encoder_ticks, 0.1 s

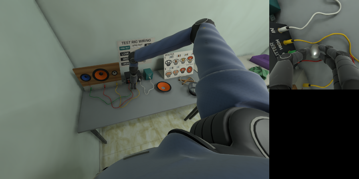R joints 100 45 -123 106 -62 -11 -3, 764 -322 64, 17 -8 -98, -87 46 -19, 23, tips 0 -23 176, 15 22 178, -15 23 178. Torso joints 756. Base. Head -25 48. Camera 129 -40 770, 61 -28 -74, -42 -91 0
3186,2556,647,3258,1344,1918,2017,23,0,-23,176,15,22,178,-15,23,178,756,0,0,2048,1767,2590

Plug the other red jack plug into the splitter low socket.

3185,2556,647,3253,1345,1920,2012,8,0,-13,173,15,13,175,-15,15,176,756,0,0,2048,1769,2590
